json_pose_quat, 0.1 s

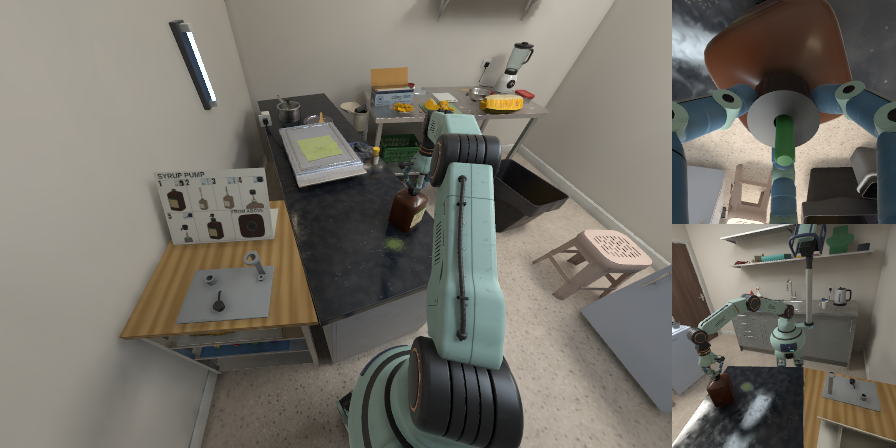R 512 -438 1008, 0 0 -100, 75 -66 0, 40, tips 0 -29 146, 25 15 146, -22 12 146. Base. Camera 37 173 1569, 59 -31 -74, -47 -88 0
{"arm": {"position": [0.512, -0.438, 1.008], "rotation": [0.000, 0.911, 0.412, 0.000], "gripper": 0.040, "thumb": [0.000, -0.029, 0.146], "index": [0.025, 0.015, 0.146], "middle": [-0.022, 0.012, 0.146]}, "base": [0.000, 0.000, 0.000]}

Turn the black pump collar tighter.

{"arm": {"position": [0.513, -0.438, 1.008], "rotation": [0.000, 0.981, 0.196, 0.000], "gripper": 0.025, "thumb": [0.000, -0.012, 0.140], "index": [0.004, 0.001, 0.136], "middle": [-0.001, 0.000, 0.135]}}
